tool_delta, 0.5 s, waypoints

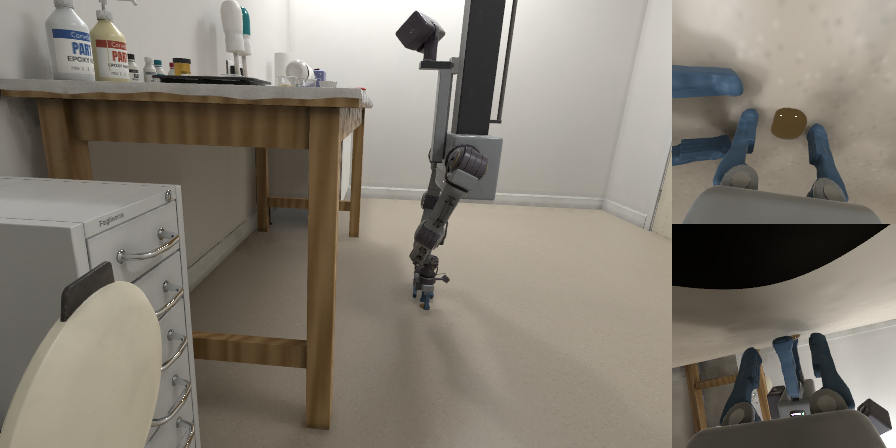R 389 744 1552, -7 55 -83, 100 0 -8, 54. L 384 751 1493, 1 100 0, -1 0 -100, 55. Base. Camera 765, 1 28 96, 100 -3 0

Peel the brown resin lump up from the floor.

R501500499 L500499507500500500501 B500500500
